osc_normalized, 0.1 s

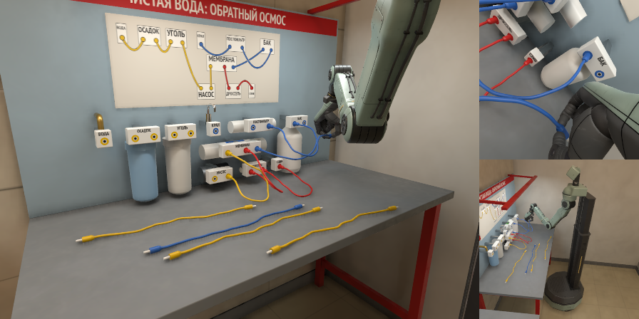R 428 -516 196, -32 -22 -92, 92 -32 -25, 1, tips 21 41 128, 24 68 130, 8 54 76, -14 52 67. Base. Camera -41 609 396, 64 -73 -24, -76 -65 -1

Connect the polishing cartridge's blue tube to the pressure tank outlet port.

[0.037, -0.036, 0.038, 0.007, 0.007, 0.206, 1.00, 0.000, 0.000, 0.000, 0.000, 0.000, 0.000, 0.000, 0.000, 0.000, 0.000, 0.000, 0.000, 0.000, 0.000, 0.000]
